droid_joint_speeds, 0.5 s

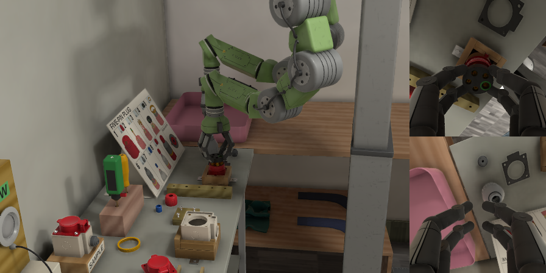R joints 12 -14 46 77 126 140 34, 451 -276 938, 0 0 -100, 17 98 0, 13, tips 19 -15 147, 18 15 146, -18 15 146, -18 -14 147. L joints -38 -20 54 61 38 -116 113, 375 -33 872, 0 0 -100, -81 -59 0, 30, tips 19 23 146, 18 -23 146, -18 -23 146, -18 23 146. Torso joints 826. Base. Camera -68 1493 1582, 28 -89 -37, -96 -28 -4

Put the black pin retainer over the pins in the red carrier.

[0.00, 0.00, 0.00, 0.00, 0.00, 0.00, 0.00, 0.89, 0.000, 0.000, 0.000, 0.000, 0.000, 0.000, 0.000, 0.000, 0.000, 0.000, 0.000, 0.000, 0.00, 0.03, -0.06, -0.02, -0.04, 0.08, -0.04, 0.88, 0.000, 0.000, 0.000, 0.000, 0.000, 0.000, 0.000, 0.000, 0.000, 0.000, 0.000, 0.000, 0.000, 0.000, 0.000, 0.000]
